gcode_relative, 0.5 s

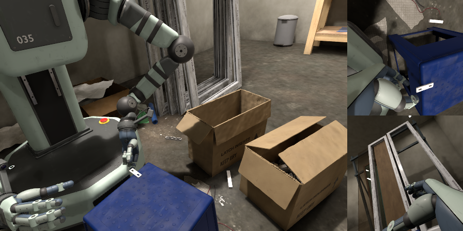R 394 -142 430, 46 89 0, 80 -41 43, 81, tips 13 -10 103, 18 89 104, 3 90 105, -11 90 102. L 301 57 299, 70 -71 -8, 5 -7 100, 14, tips 13 -20 104, 13 -58 105, 5 -36 62, -8 -34 56. Camera 729 -181 730, -60 62 -51, 74 66 -7

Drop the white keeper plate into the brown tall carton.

T2 G91 G1 X12.2 Y-4.4 Z0.8 A0.0 B0.0 C0.0 S8.0
T2 M100 (thumb) 0.1 -5.8 -1.0
T2 M100 (index) 0.1 5.5 -1.0
T2 M100 (middle) 0.4 0.1 -1.4
T2 M100 (ring) 0.0 -0.3 -1.3
